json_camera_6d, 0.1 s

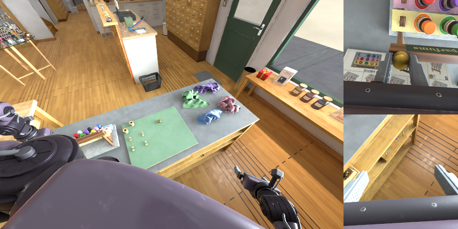R 369 283 543, 26 0 96, 91 32 -25, 110. L -636 166 614, 0 60 80, 91 -34 25, 26. Base. Camera 835, 0 -61 -79
{"right": {"position": [0.369, 0.283, 0.543], "rotation": [0.310, -0.947, -0.082, 0.913, 0.321, -0.251], "gripper": 0.110}, "left": {"position": [-0.636, 0.166, 0.614], "rotation": [-0.425, -0.721, 0.548, 0.905, -0.341, 0.253], "gripper": 0.026}, "base": [0.000, 0.000, 0.000]}

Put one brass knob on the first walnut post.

{"right": {"position": [0.368, 0.283, 0.543], "rotation": [0.310, -0.947, -0.081, 0.913, 0.320, -0.251], "gripper": 0.110}, "left": {"position": [-0.637, 0.167, 0.615], "rotation": [-0.252, -0.769, 0.587, 0.968, -0.205, 0.147], "gripper": 0.001}, "base": [0.000, 0.000, 0.000]}
